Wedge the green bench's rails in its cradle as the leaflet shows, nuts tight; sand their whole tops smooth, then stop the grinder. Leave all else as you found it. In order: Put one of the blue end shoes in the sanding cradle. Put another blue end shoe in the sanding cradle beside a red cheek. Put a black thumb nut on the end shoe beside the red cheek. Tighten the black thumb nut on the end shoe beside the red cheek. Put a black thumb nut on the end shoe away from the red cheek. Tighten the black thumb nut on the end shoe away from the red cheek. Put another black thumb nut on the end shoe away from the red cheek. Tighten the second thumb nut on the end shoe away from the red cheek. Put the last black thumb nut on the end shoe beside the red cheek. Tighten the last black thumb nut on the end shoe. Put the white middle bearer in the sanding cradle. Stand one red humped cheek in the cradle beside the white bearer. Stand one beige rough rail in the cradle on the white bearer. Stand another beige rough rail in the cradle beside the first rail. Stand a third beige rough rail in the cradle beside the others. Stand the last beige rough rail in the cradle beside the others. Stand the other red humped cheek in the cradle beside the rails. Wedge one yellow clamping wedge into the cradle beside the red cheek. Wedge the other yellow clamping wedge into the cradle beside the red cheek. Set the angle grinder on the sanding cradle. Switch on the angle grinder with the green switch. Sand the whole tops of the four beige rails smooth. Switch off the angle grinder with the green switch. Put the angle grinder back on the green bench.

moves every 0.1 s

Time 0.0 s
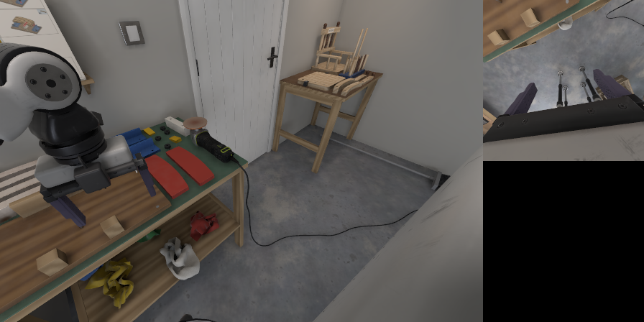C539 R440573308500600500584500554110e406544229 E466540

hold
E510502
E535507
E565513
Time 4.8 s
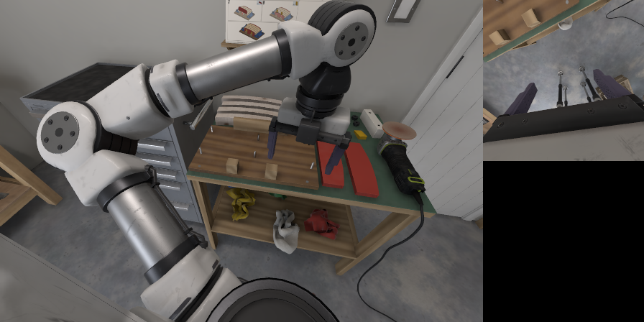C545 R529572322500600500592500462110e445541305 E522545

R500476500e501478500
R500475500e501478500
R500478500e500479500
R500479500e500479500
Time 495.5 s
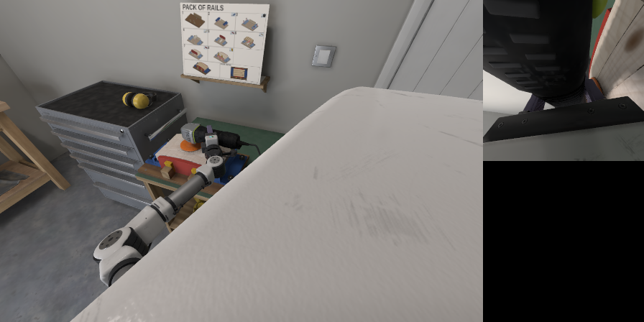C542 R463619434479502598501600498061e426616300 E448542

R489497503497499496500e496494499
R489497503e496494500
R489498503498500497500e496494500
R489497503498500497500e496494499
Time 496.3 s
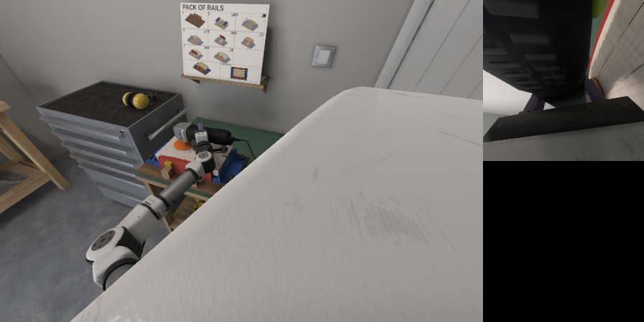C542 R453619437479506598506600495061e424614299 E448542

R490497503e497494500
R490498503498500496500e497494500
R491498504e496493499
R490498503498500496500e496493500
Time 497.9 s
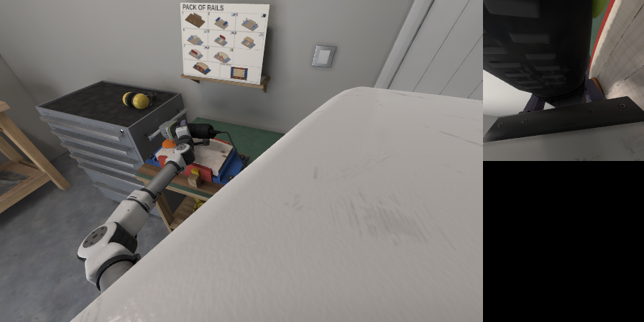C542 R434619445480511597516598492061e422609300 E448542

R491499503e497489501
R491499503497500496500e498490502
R491499503497500495500e498490502
R491499503e498490503
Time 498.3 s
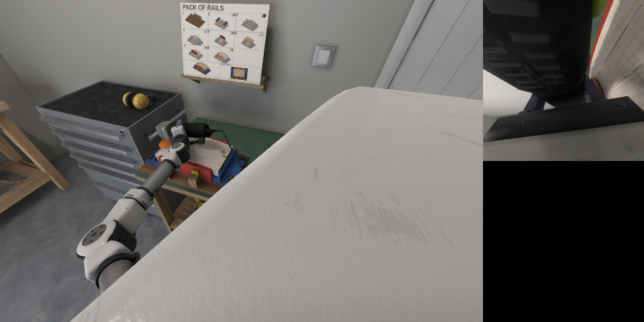C542 R429619446480513597518598491061e422608300 E448542

R492499504498501495500e498489503
R493499504497501495500e498488503
R494499503497500495500e498487503
R495499502497500495500e498489502
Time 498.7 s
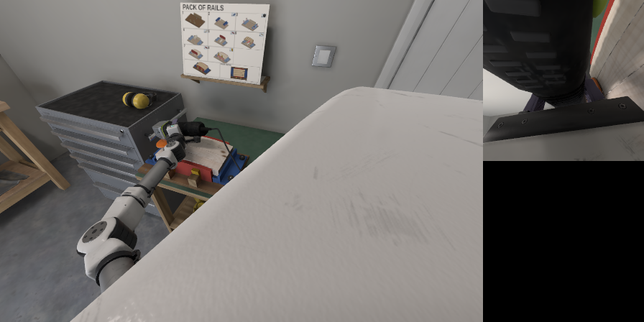C542 R424620448480514597520597491061e422606301 E448542

R497499501e498490502
R499499500e497490501
Re497490501
Re497491501
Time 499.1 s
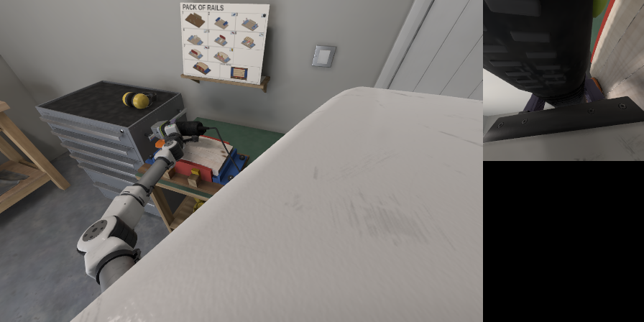C542 R422620449480514597522597490061e422606302 E448542

Re497491501
Re497491501
Re497490501
Re497490500
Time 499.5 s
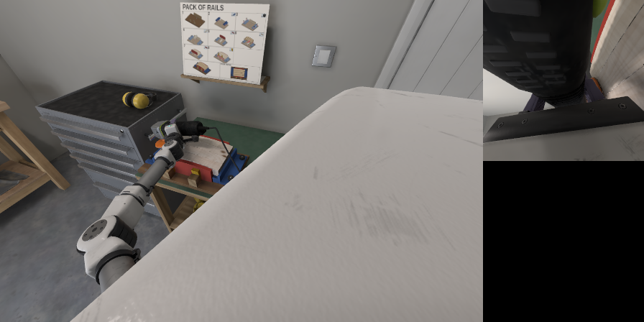C542 R422620449480514597522597490061e422605302 E448542

Re498493501
Re497491500
Re497491501
Re497491501
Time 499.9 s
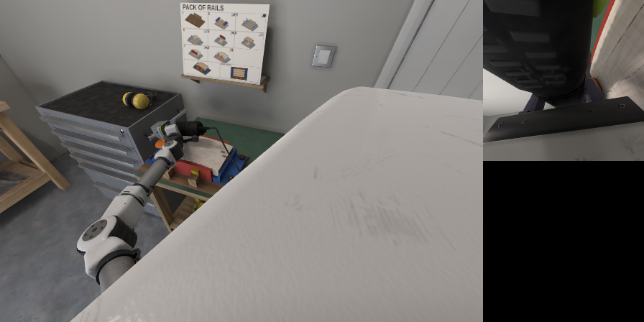C542 R422620449480514597522597490061e422605302 E448542

Re497491500
Re497491501
Re498493501
Re498493501
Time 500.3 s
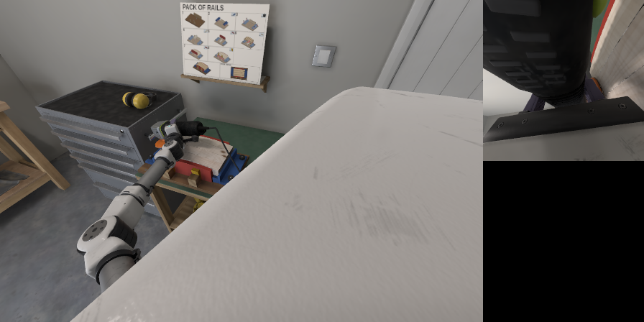C542 R422620449480514597522597490061e422606302 E448542

Re497490501
Re497491501
Re497490501
Re497491501
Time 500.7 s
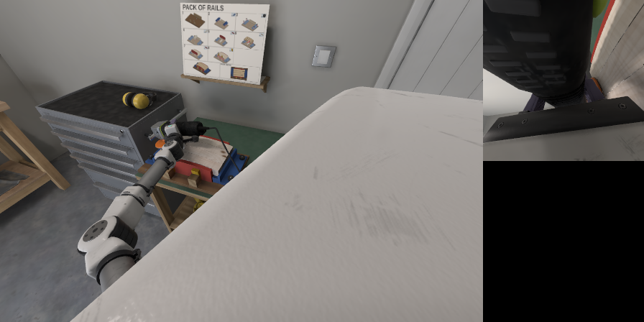C542 R422620449480514597522597490061e422606302 E448542

Re497491501
R503498497498501497500e495492499
R504498494498502497500e493494495
R505498491e491495492
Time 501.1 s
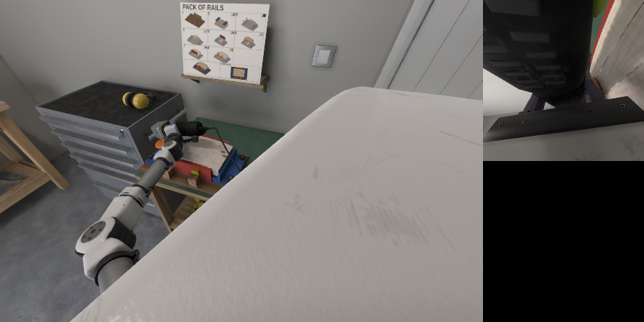C542 R422620448481514597522597490061e421606301 E448542

R507497489498501498500e491495493
R508498489498501499500e491495492
R510498489499501499500e491494492
R511498489499501499500e492497492
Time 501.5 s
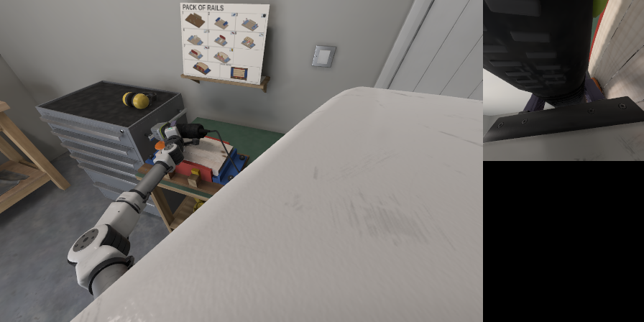C542 R424620443481513597520598491061e419608297 E448542

R512497488498501499500e492496492
R513497490498501499500e494497493
R514497493499502499500e496498496
R514497495e498498499
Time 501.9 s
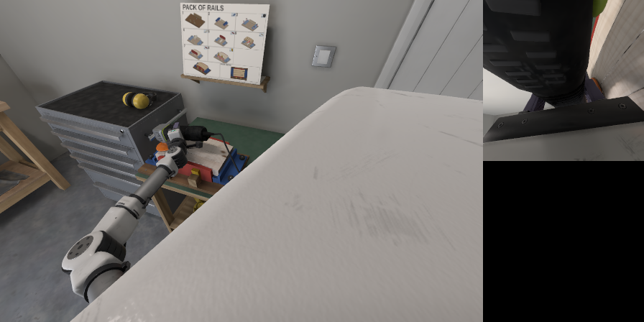C542 R428619440481512597518598491061e417610294 E448542

R514497495499501499500e498497499
R514497495e498496499
R514497495499501499500e498497499
R513497495499501500500e498497499
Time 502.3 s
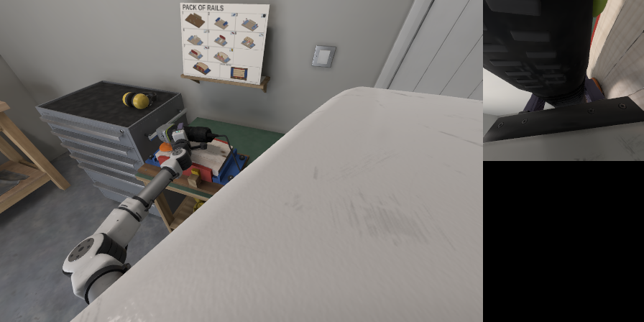C542 R433619438481511598516598492061e417611293 E448542

R513498495499500500500e499498500
R513498495499500500500e499498500
R513498495498500500500e499497500
R513498495498500500500e499497500
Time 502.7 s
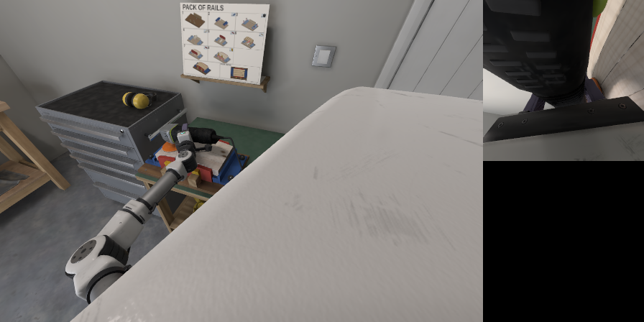C542 R438618436481509598513599494061e418612293 E448542

R513498495498500500500e499497500
R513498495499501500500e499497501
R512499496e499497500
R512499496499500500500e499498500
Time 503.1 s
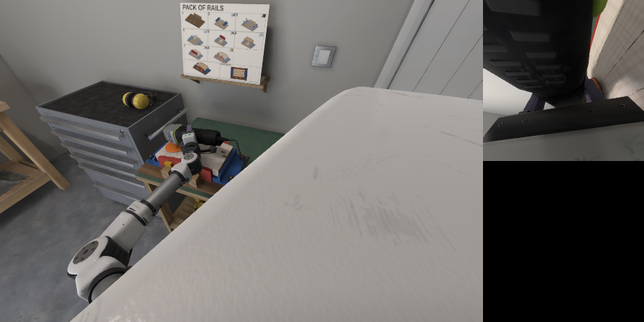C542 R443618434481507598511599495061e418614293 E448542

R512499495498500500500e499498500
R512499495498500500500e499498500
R512498496e500498500
R513498496499501499500e500498501
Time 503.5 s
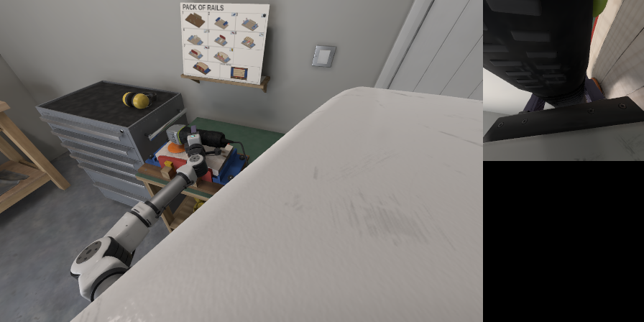C542 R448619432479506598507600495061e419615293 E448542

R513498496499501499500e500498501
R512498496499501500500e500499500
R512498496e500499500
R512498495499500499500e500500500
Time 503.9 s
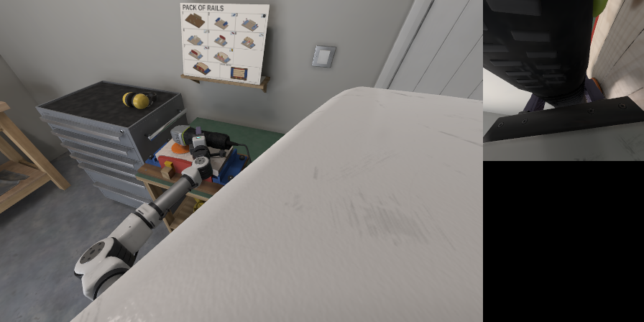C542 R453619430480505598505600496061e420616293 E448542

R512499495499500500500e501500501
R512499495499500500500e501500501
R511499495499500500500e501500501
R511499495499500501500e501499502
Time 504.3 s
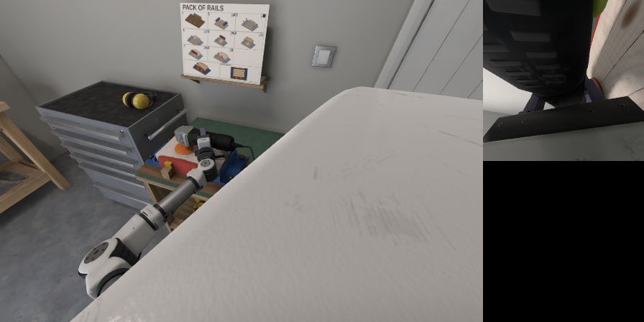C542 R458619428480504598503600497061e421618294 E448542

R512500495e501499502
R512500496499500500500e501499502
R511500496499500500500e501500502
R511500496498500500500e501500501
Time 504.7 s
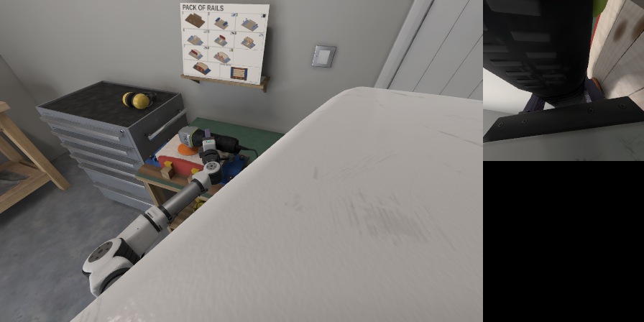C542 R462620427480501598500600499061e422619294 E448542

R511500495498500500500e502500502
R512500495499500500500e502499502
R511500496499500500500e501499502
R510500496e502500503
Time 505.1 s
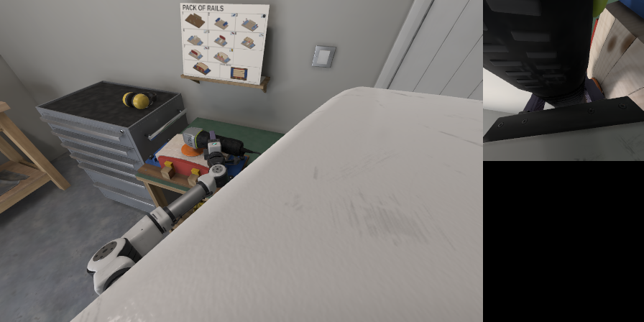C542 R467621425480500598498600499061e424620295 E448542

R510500496499499500500e502500502
R513500496499500500500e503500503
R513499496499501500500e502501502
R513499496e502501501
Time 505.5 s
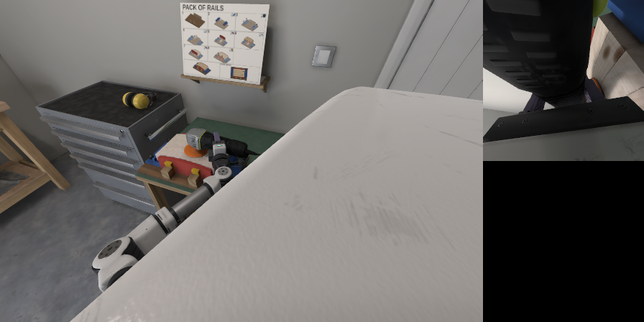C542 R472621423480499598495600500061e425621296 E448542

R511500495499500500500e503501502
R511500495e503501502
R511500496500500500500e503501502
R512500496499500501500e503501503
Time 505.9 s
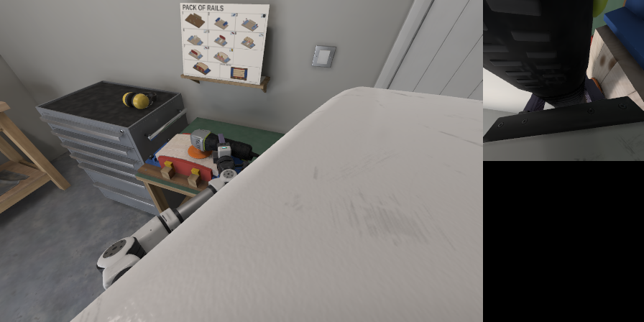C542 R476622421480498598494600501061e427622297 E448542

R511500495499500501500e503501503
R511500495499499501500e503501502
R510501496e504501503
R511501496499500501500e504501503
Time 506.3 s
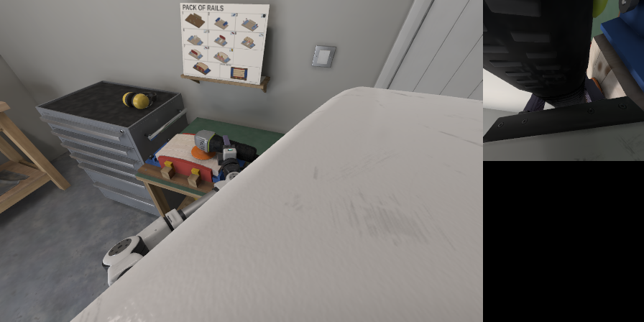C542 R481623420479497598491600501061e429623298 E448542

R511501496e503501502
R511501496499500500500e504502502
R510502496499499501500e504502503
R511502496e504501503
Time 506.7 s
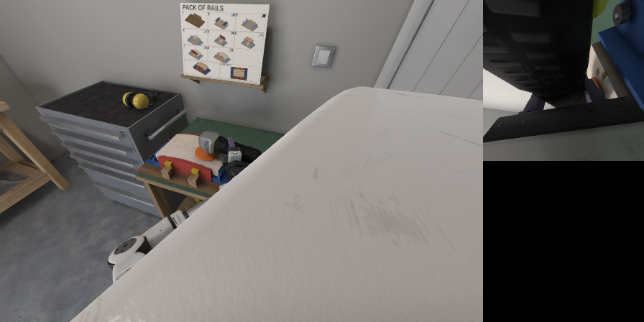C542 R486624418480495598487599503061e431624299 E448542

R511501496499500500500e504501503
R511501496499500500500e504501502
R510501496499500500500e505502502
R511501496499500500500e505502502
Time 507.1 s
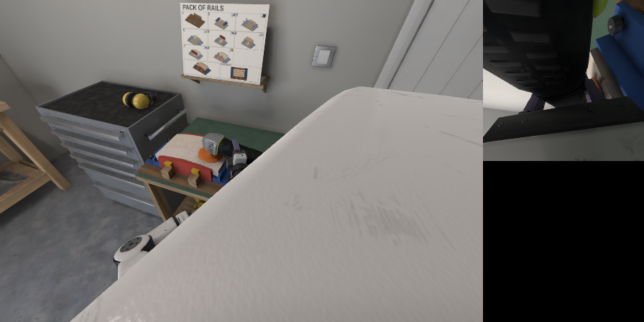C542 R490626416480494598485599503061e433625300 E448542

R511501495500500500500e505502503
R512502496500500500500e505502503
R511501496499500501500e505502503
R510501496499500501500e505501503
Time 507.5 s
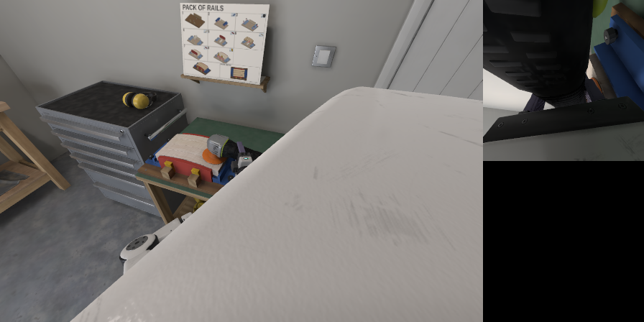C542 R495627414480493598483598504061e436627301 E448542

R510501496e505502503
R510501496500499501500e506502503
R509501496e505502503
R506501497499499501500e504501502
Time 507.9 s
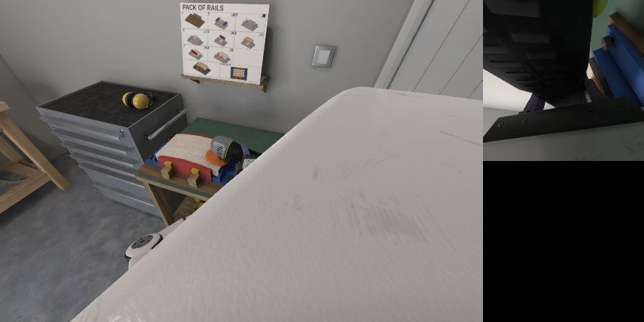C542 R499628413481491598481598505061e438628302 E448542

R505500498e502501501
R503500499e502500501
Re501500501
hold
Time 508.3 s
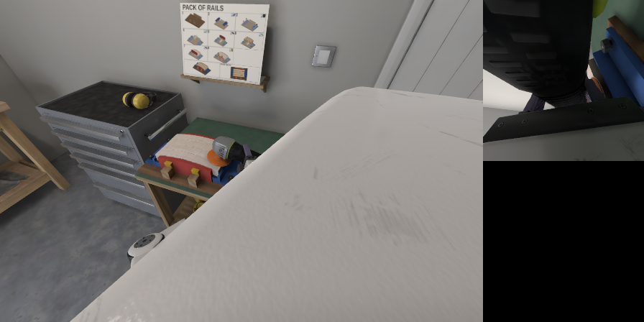C542 R501629412481490598479598505061e439628303 E448542

hold
hold
hold
hold
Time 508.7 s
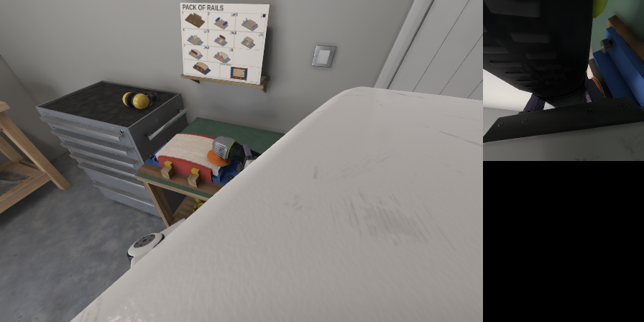C542 R501629413481490598479598506061e439628303 E448542

R500500499
R500501499
hold
hold
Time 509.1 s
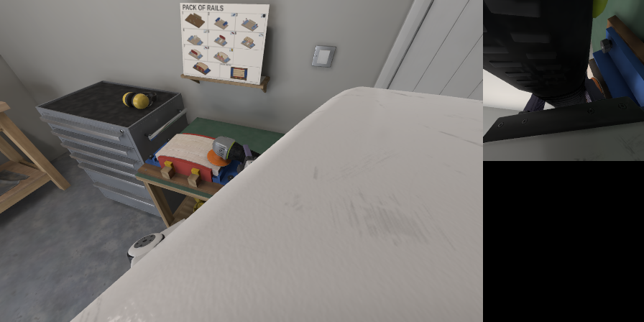C542 R501629412481490598479597506061e439628303 E448542

R499500500498499498500
hold
hold
hold
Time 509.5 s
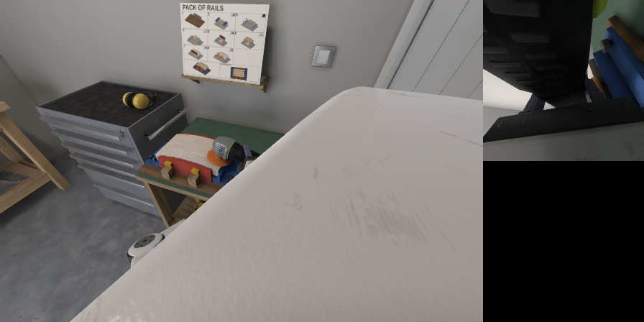C542 R501629413481489598479597507061e439628303 E448542

hold
hold
hold
hold
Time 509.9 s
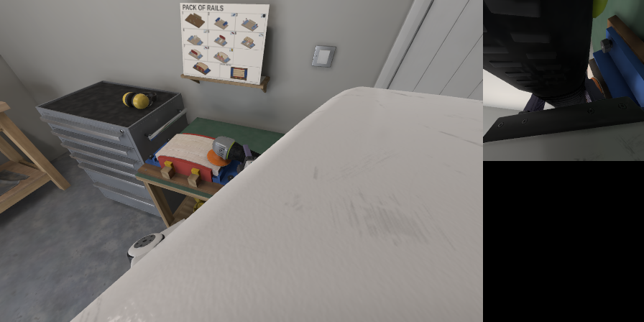C542 R501629413481489598479597507061e439628303 E448542

hold
hold
hold
hold
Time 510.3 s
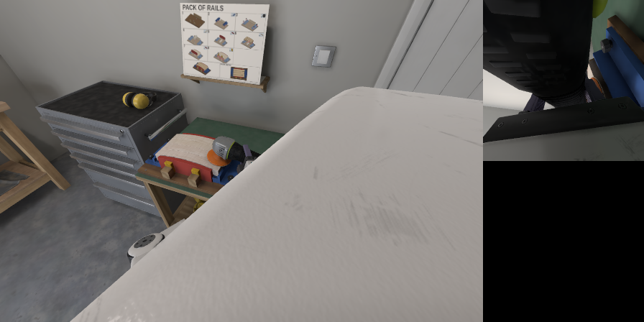C542 R501629413481489598479597507061e439628303 E448542

hold
hold
R497499499
R495497499
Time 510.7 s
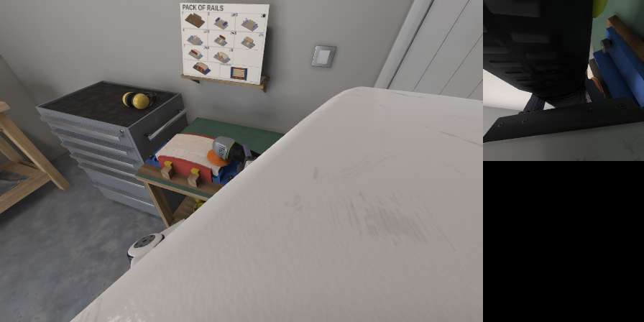C542 R501629412481489598479597507061e438628302 E448542

R493497499498498497500
R491496500498498497500
R489496500
R487495500498499497500
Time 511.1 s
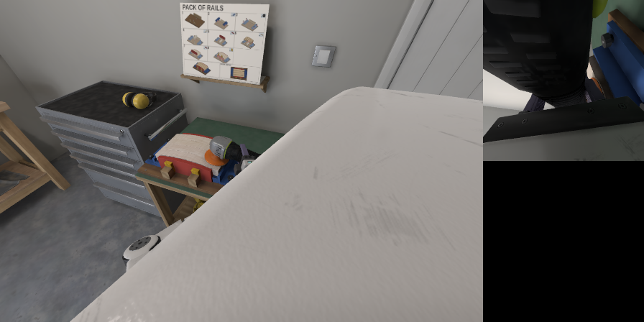C542 R497628412481490598480598506061e436628301 E448542

R487495500498499496500
R487495501497498497500
R488495502497498497500
R488495502498498497500e495496499
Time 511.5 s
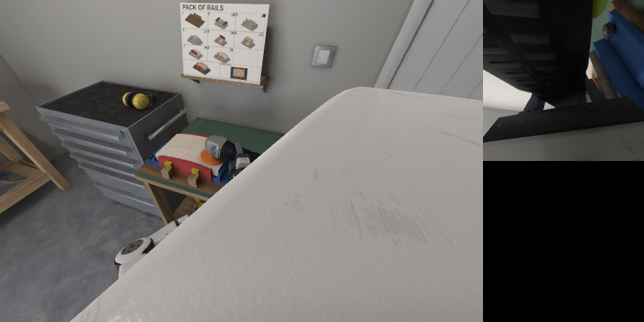C542 R492627413481492598483598504061e433627299 E448542

R489495503e495495499
R490495504498499497500e495496498
R490495504498499496500e495497498
R490495503498500496500e495497498
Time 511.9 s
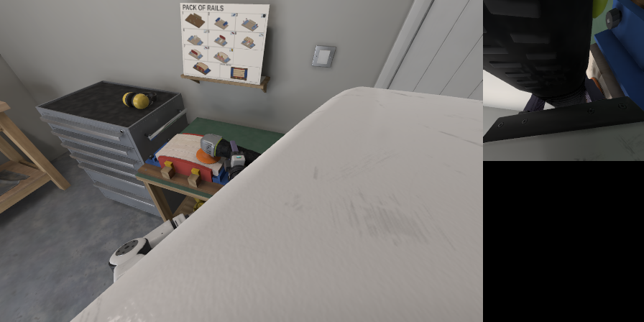C542 R487625414479493598485599504061e431625298 E448542

R489496503498500496500e495497497
R489496504e495497497
R490496504497499496500e496497498
R488496504497499496500e495496498
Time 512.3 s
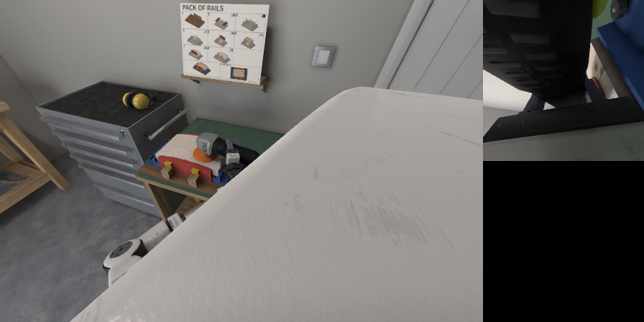C542 R483624416480495598488599503061e429624297 E448542

R489496503497499496500e495496498
R489497503e495497498
R490497504497499496500e496497499
R489497504e495496498
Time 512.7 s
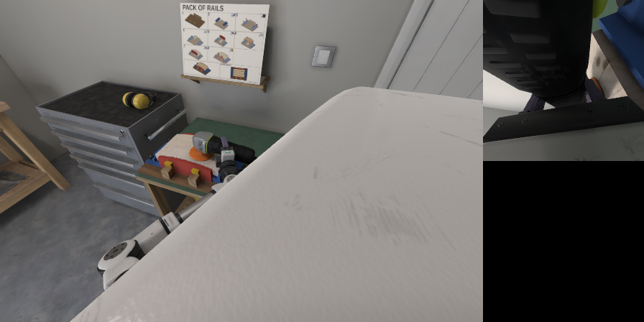C542 R479623418480496598490599502061e427623296 E448542

R488497503497499496500e495495498
R488497503e495496498
R489497503497499497500e495496499
R490497503498499497500e496496499
